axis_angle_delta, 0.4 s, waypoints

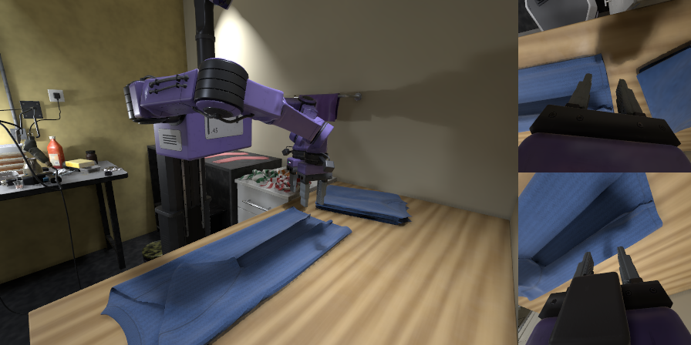R 455 31 957, -1 0 -100, 60 80 -1, 46. L 338 202 930, 0 1 -100, 56 83 0, 46. Base. Camera 682 -632 1230, -52 81 -26, 84 54 1

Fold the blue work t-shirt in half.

right position: 5.7 10.7 -7.0; rotation: 0.01 -0.02 1.00 24.3
left position: 0.1 -2.7 -4.3; rotation: -0.01 0.01 1.00 20.8
